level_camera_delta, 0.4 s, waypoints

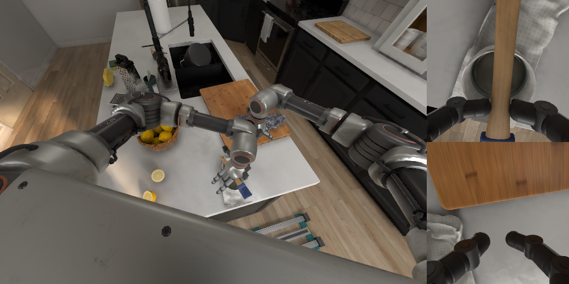R 172 609 420, 0 100 0, 97 0 24, 15, tips 0 -17 145, 23 103 129, 0 15 146, -23 102 129. L 91 635 245, 0 100 0, 89 0 46, 15, tips 0 19 129, 23 -89 140, 0 -13 130, -23 -91 139. Base. Head 15 56. Camera 722, 0 83 56, 100 0 0

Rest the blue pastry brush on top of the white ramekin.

R500500500500500500501t500500500i500500500m500500500r500501499 L498521500501500499485t500496498i500500500m500506497r500496497 B500500500
